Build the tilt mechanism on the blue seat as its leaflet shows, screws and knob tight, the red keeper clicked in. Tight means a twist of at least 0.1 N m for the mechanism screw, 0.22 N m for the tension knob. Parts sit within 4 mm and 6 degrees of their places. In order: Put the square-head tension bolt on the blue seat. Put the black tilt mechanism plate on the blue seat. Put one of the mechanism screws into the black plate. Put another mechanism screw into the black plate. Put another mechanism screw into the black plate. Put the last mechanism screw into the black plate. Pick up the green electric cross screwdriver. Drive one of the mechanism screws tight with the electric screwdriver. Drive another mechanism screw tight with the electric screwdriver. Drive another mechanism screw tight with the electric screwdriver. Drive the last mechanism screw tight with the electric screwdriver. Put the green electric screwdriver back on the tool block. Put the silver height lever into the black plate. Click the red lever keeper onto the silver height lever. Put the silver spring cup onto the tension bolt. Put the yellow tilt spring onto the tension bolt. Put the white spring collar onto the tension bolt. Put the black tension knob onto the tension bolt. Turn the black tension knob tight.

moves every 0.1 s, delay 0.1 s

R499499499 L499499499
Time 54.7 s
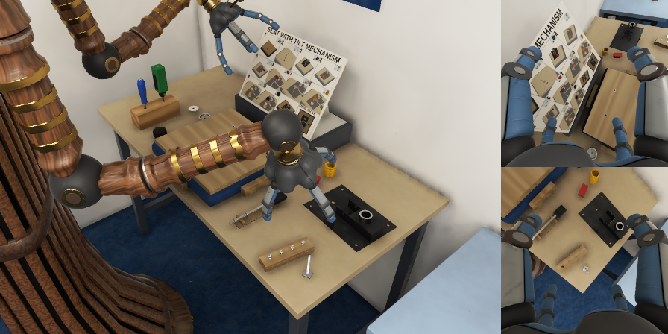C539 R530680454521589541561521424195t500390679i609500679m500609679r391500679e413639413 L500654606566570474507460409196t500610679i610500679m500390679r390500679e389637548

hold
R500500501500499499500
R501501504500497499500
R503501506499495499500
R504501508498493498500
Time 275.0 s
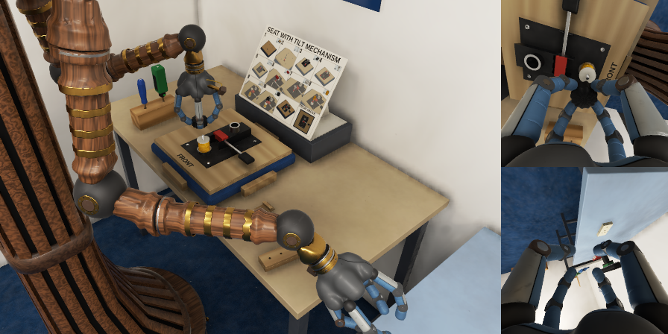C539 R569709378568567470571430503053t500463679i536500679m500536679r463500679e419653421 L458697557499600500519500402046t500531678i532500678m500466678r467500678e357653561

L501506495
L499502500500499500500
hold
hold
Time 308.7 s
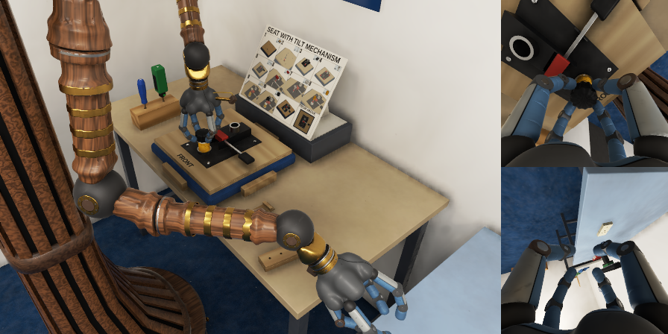C539 R569708378568567470571430503053t500463679i536500679m500536679r463500679e419653421 L458709556499600499555500417052t500534678i535500679m501463679r464500679e434556616

Lt500507500i509500499m499493499r493500499
Lt500506501i506500500r495500500
L499499501m499497500
L499499501500497500500
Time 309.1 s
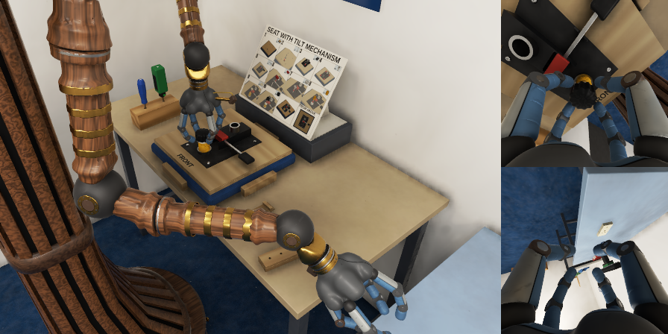C539 R569708378568567470571430503053t500463679i536500679m500536679r463500679e419653421 L458709556499600499555500417065t500541678i542500678m500457678r458500678e434556616

L499499501500484500500t500501500m500501500r499500500
L498500500500469500500
L498500500501456500500
L498500500501449501500
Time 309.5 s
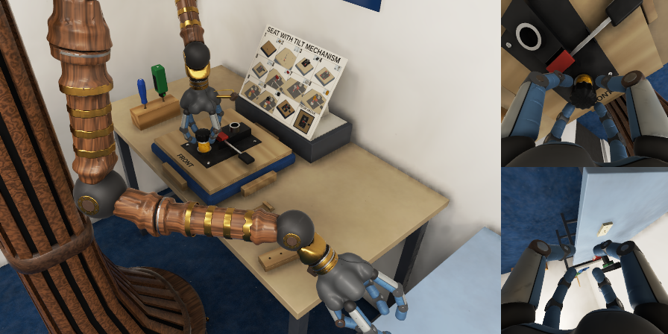C539 R569708378568567470571430503053t500463679i536500679m500536679r463500679e419653421 L458709556499600498580500439066t500542679i543500679m500457678r457500679e426563621

L498500500501446501500
L499500500501446500500
L499500500501446500500
L499499500501446500500
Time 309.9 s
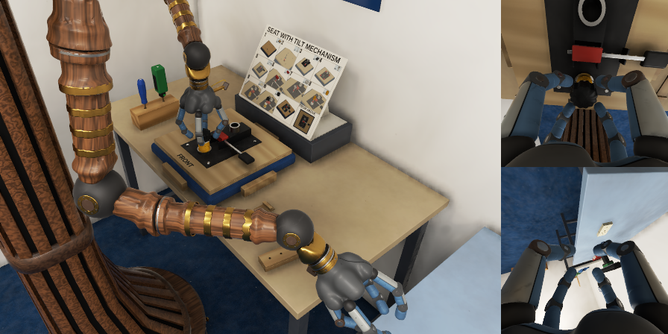C539 R569708378568567470571430503053t500463679i536500679m500536679r463500679e419653421 L458709556498600498598502517066t500543679i543500679m500457678r457500679e412577627

L499499500501446500500
L498500499501446500500
L499500499501446500500e471534497
L499500500501446501500
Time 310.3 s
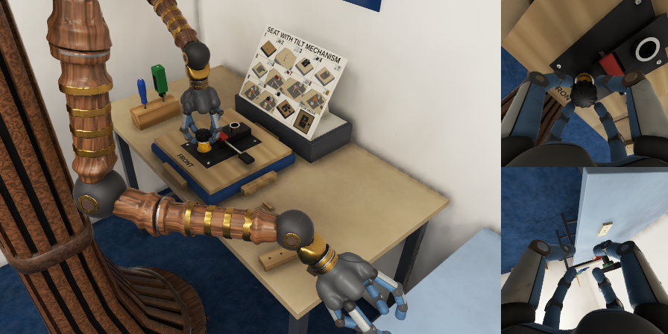C539 R569708378568567470571430503053t500463679i536500679m500536679r463500679e419654421 L458709556499600498553502585066t500543679i543500679m500457678r457500679e397593627

L499500500501446501500
L499500500501446500500
L498500499501446500500
L498500499501446501500
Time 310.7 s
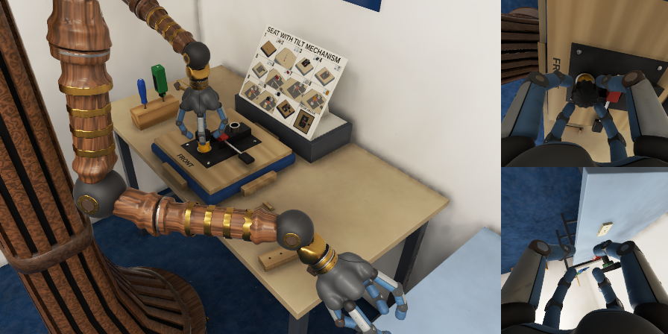C539 R569708378568567470571430503053t500463679i536500679m500536679r463500679e419654421 L458709556499600498473501596066t500543679i543500679m500457678r457500679e383609622

L499500500501446501500
L499500500501446500500
L499500499502446500500e476534472
L499500499501446501500
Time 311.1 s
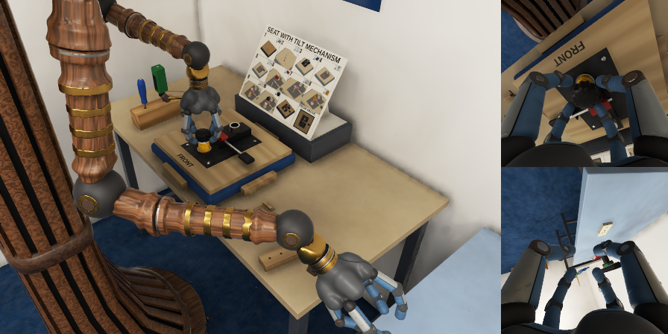C539 R569708378568567470571430503053t500463679i536500679m500536679r463500679e419654421 L458709556499600498411500545066t500543679i543500679m500457678r457500679e370625611

L499500500501446501500
L499500500501446501500
L499500499502446501500
L499500499502448501500
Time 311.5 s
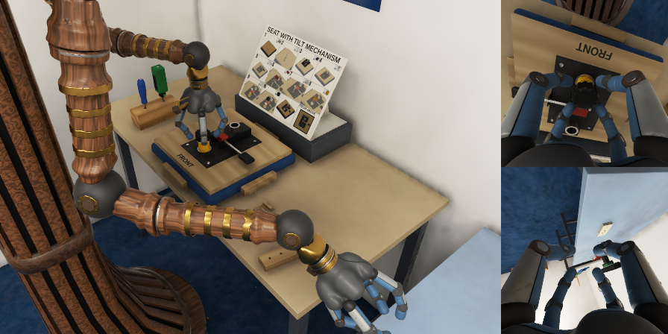C539 R569708378568567470571430503053t500463679i536500679m500536679r463500679e419654421 L458709556499600498407498464066t500543679i543500679m500457678r457500679e361639593

L499500499501453500500
L499499500501462500500
L499499500501478500500
hold
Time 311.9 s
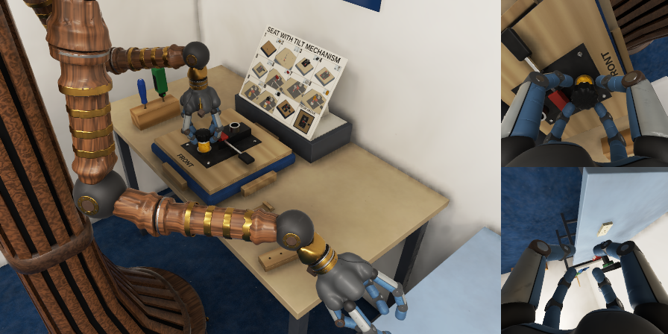C539 R569708378568567470571430503053t500463679i536500679m500536679r463500679e419654421 L458709556499600498448497415066t500543679i543500679m500457678r457500679e357647578

L499500500501500500500
hold
Lt500498500i498500500m500502500r502500500
L498499500t500496500i496500500m500504500r504500500
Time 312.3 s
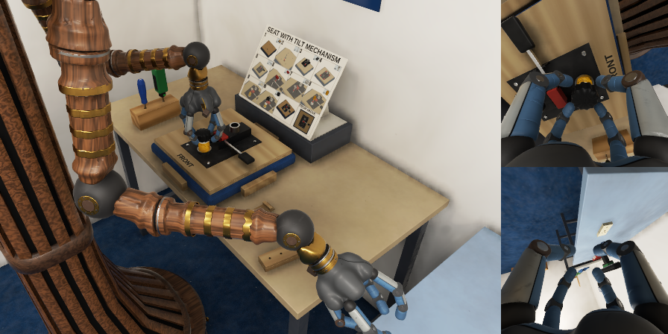C539 R569708378568567470571430503053t500463679i536500679m500536679r463500679e419654421 L458709556499600499450498414066t500543679i543500679m500457678r457500679e357647578

Lt500496500i496500500r504500500
Lt500496500i496500500m500504500r504500500
Lt500496500i496500500m500504500r504500500
Lt500496500i496500500m500504500r504500500
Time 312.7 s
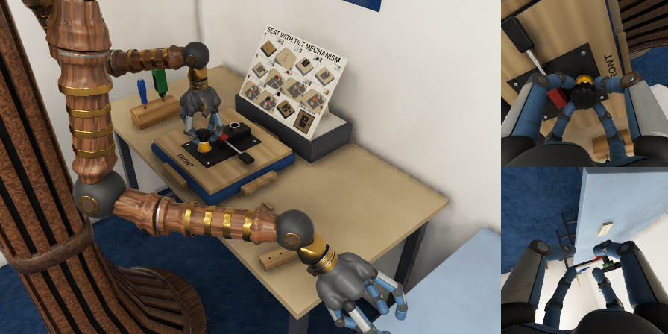C539 R569708378568567470571430503053t500463679i536500679m500536679r463500679e419654421 L458709556499600499449498414056t500538679i538500679m500462678r462500679e357647578

Lt500496500i496500500m500504500r504500500
Lt500496500i496500500m500504500r505500500
Lt500496500i496500500m500499500r499500500
Lt500501500i495500500r499500500
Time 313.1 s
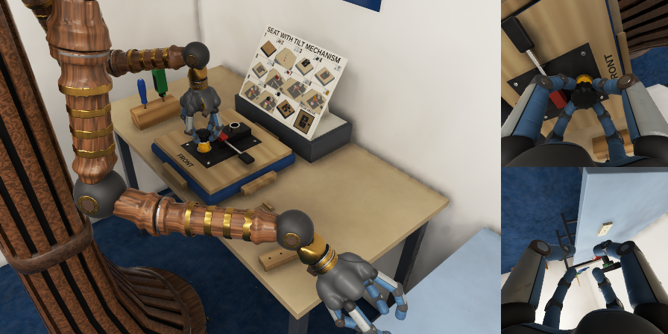C539 R569708378568567470571430503053t500463679i536500679m500536679r463500679e419654421 L458709556499600499449498414049t500533679i534500679m500465679r465500679e357647578

Lt500497499i496500498m500505498r506500498
Lt500492496i489501495m500514495r516500494
Lt500486494i482501491m500522491r523500490
Lt500485493i480500490m500522490r524500489
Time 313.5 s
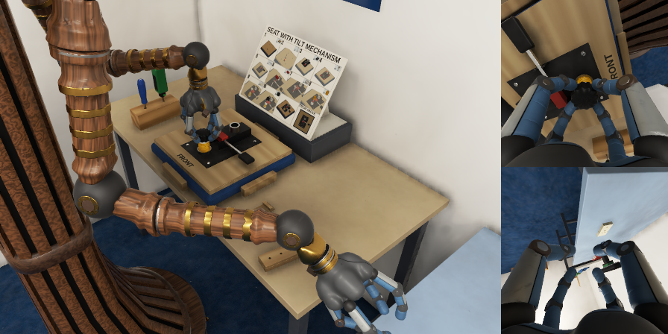C539 R569708378568567470571430503053t500463679i536500679m500536679r463500679e419654421 L458709556499600499449498414046t500532678i532500678m500466678r466500679e357647578

L499499500500502500500i480500490r523500489
L499499500500515500500m499521491
L499499500499529499500
L499499500499541499500
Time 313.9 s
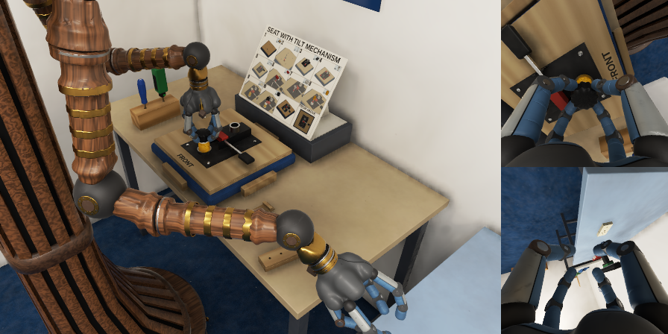C539 R569708378568567470571430503053t500463679i536500679m500536679r463500679e419654421 L458709556498600499431498427046t500532678i531500678m500467678r466501678e359644584

L499500500499548499500
L499500500499550499500
L499499500498550499500e519469542
L499499500498550499500
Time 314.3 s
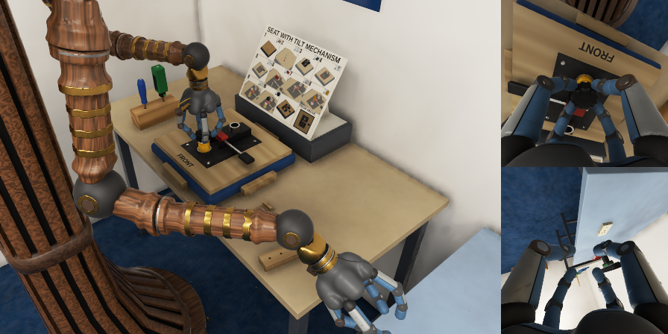C539 R569708378568567470571430503053t500463679i536500679m500536679r463500679e419654421 L458709556498600499400498494045t500532678i531500678m500467678r466501678e366633602

L499500499498550499500
L500499499499550499500
L500499499499550499500
L500500499498550499500
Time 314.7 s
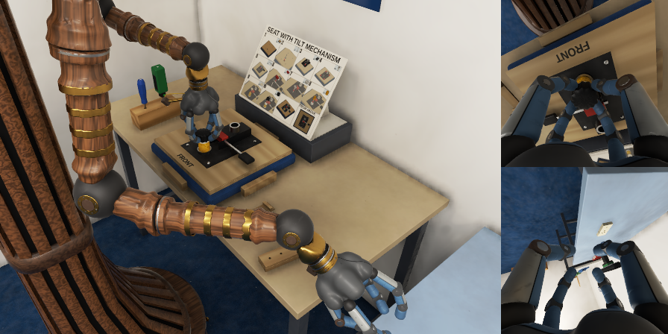C539 R569708378568567470571430503053t500463679i536500679m500536679r463500679e419654421 L458709556499600500424499565045t500532678i531500678m500467678r466501678e376618616

L500499499498550499500
L500499499498550499500
L500500498498550500500
L500500498498550500500
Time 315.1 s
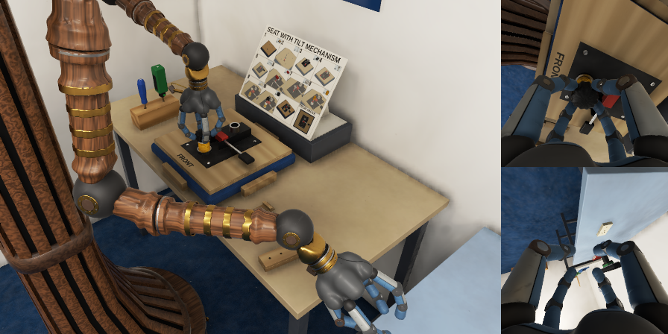C539 R569708378568567470571430503053t500463679i536500679m500536679r463500679e419654421 L458709557499600500490500600045t500532678i532500678m500467678r467501678e388603624

L500499498498550499500i480501490r522498490e530464510
L500499498498550499500
L500500497498549500500
L500500497498544500500
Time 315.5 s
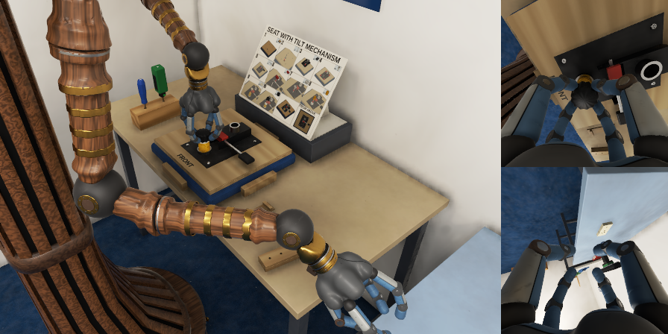C539 R569708378568567470571430503053t500463679i536500679m500536679r463500679e419654421 L458709557499600500561501579045t500532678i532500678m500467678r467501678e402588628

L499499497498537500500
L499499497499530500500
L499500497499525500500
L499500497498525500500
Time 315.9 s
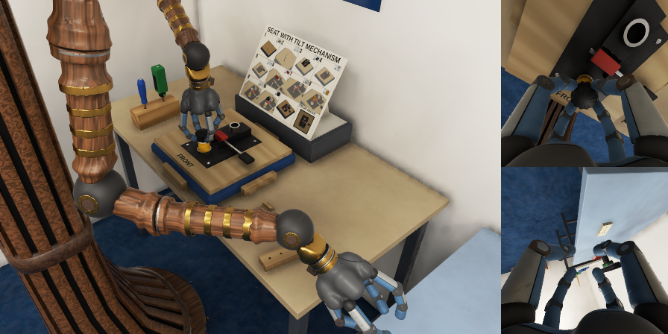C539 R569708378568567470571430503053t500463679i536500679m500536679r463500679e419654421 L458709557499600500591501542045t500532678i532500678m500467679r467501678e410579627

L499499497498528500500
L499499497499530500500i480503490m499521489e511490497
L499499497499530500500e505497498
L499499497499527500500i480505491m502521490r522496490e502499499
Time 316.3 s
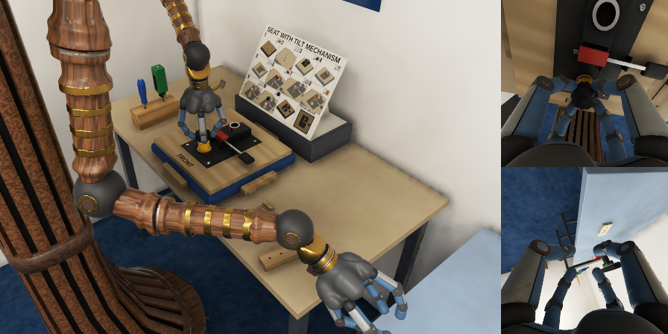C539 R569708378568567470571430503053t500463679i536500679m500536679r463500679e419654421 L458709557498600499600502500045t500531678i531497678m497467678r467503678e414575626

L498499497499522499500i481507491r522494490e496506500
L498499497499513499500
L498499497499505500500i481509491m504522490r522493490e498504500
hold
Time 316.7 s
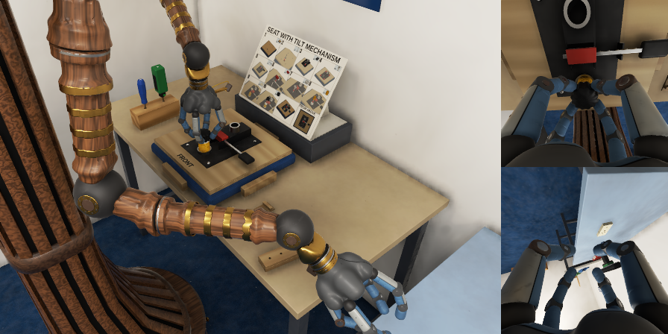C539 R569708378568567470571430503053t500463679i536500679m500536679r463500679e419654421 L458709557499600499598501480045t500531678i531497678m497467678r467503678e413576627

Li481510491m505522490r522492490
Lt500489496i485507494m504516493r517496493
Lt500496499i495503498m501506498r506498498
Lt500501500i501500500m500499500r499500500
Lm500499500r499500500
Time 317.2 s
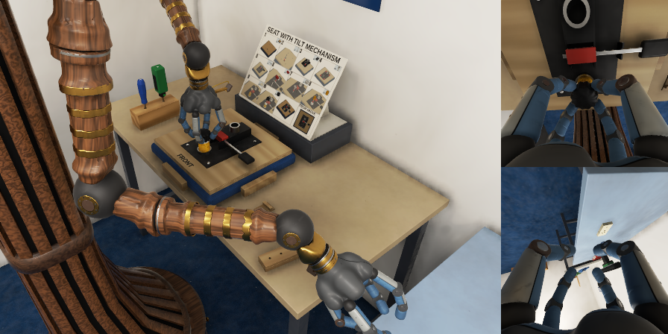C539 R569708378568567470571430503053t500463679i536500679m500536679r463500679e419654421 L458709557499600499598501480048t500533679i533496678m497465679r466504679e412576627

Lt500502499i501501499m500498499r498499499
Lt500502499i501501499m500498499r497500499
Lt500506499i504502499m500495499r494499500
L499500500500500500500t500511501i511503500m501490501r489498501
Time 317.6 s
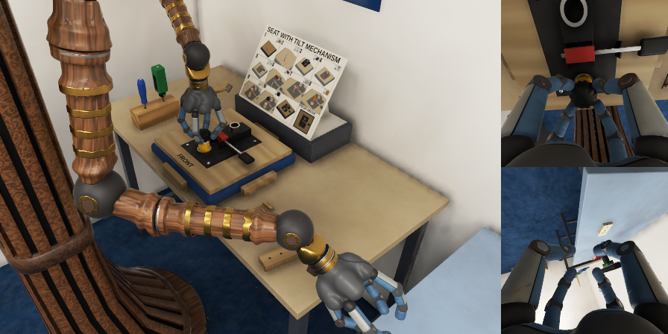C539 R569708378568567470571430503053t500463679i536500679m500536679r463500679e419654421 L458709556499600498598501479054t500536678i537496678m497463678r463503678e413576627

L499500500t500516501i519504500m502485501r485497501
Lt500515501i517502501m502486501r485498501
Li510501501m502490500r490499500
Lr495499500
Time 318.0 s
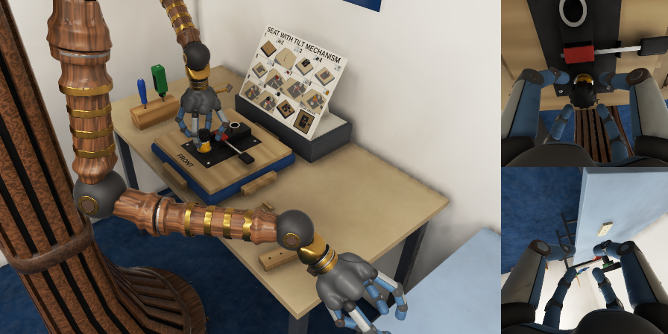C539 R569708378568567470571430503053t500463679i536500679m500536679r463500679e419654421 L458709556498600499598501479087t500554679i555500679m499447679r447501679e413576626

hold
hold
L499498500
L499490500
L498481500
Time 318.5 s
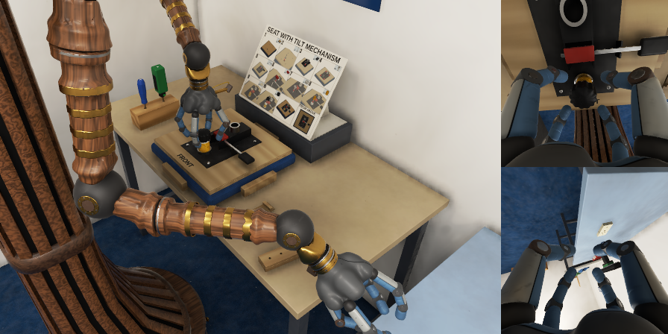C539 R569708378568567470571430503053t500463679i536500679m500536679r463500679e419654421 L458708556498600498598501479090t500555679i555500679m500445679r445500679e413575627

L498477500500499499500
L497475501501497498500
L495471508501490493500
L492471516502484489500
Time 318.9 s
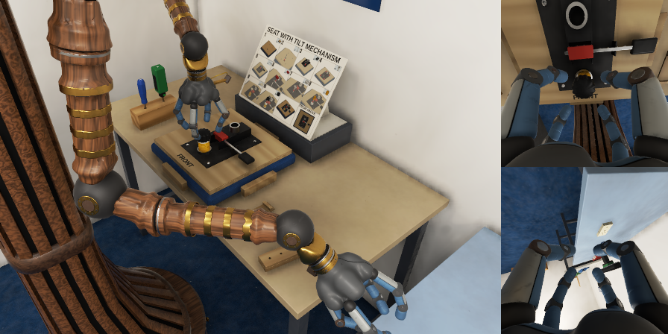C539 R569708378568567470571430503053t500463679i536500679m500536679r463500679e419654421 L458698556502600499598498483090t500555679i555500679m500445679r445500679e408569631

L487478526503480487500
L485487532503478486500
L484492534502478485500e433518516
L484494534503478484500
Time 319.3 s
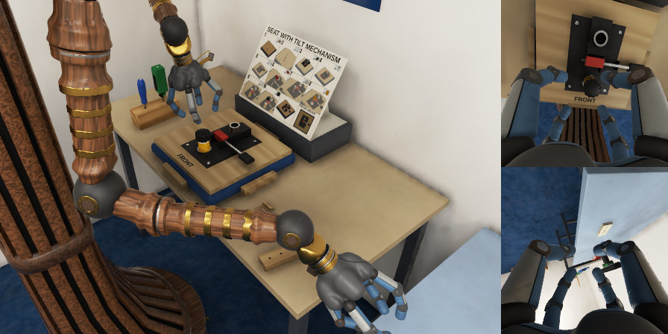C539 R569708378568567470571430503053t500463679i536500679m500536679r463500679e419654421 L454689568521598507597479513090t500555679i555500679m500445679r445500679e383572640

L485494533503479484500
L485494532503479484500
L485494533504479484500
L485495533504480485500e440524490
